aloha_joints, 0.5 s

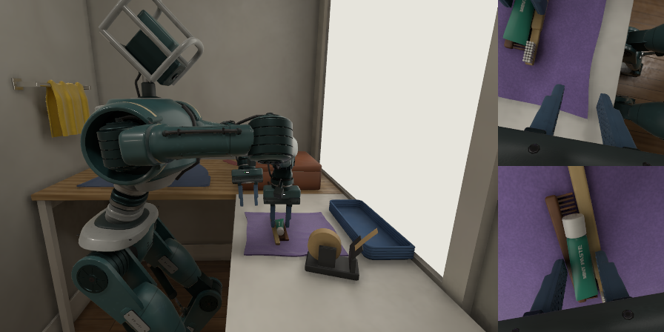R joints 95 13 -111 96 -86 70 -9, 415 -1 27, -1 0 -100, -100 0 1, 35. L joints 72 59 -89 136 -104 61 -14, 315 109 52, 6 -43 -90, -100 -1 -6, 40. Torso joints 341. Base. Camera 315 -799 415, 0 97 -24, 100 0 0
[1.255, 1.035, -1.548, 2.376, -1.822, 1.071, -0.239, 0.36, 1.661, 0.220, -1.933, 1.670, -1.500, 1.219, -0.157, 0.32, 0.341, 0.000, 0.000, 0.000]

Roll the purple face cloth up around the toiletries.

[1.256, 1.034, -1.548, 2.376, -1.823, 1.072, -0.237, 0.36, 1.726, 0.299, -1.884, 1.771, -1.464, 1.243, -0.146, 0.32, 0.341, 0.000, 0.000, 0.000]
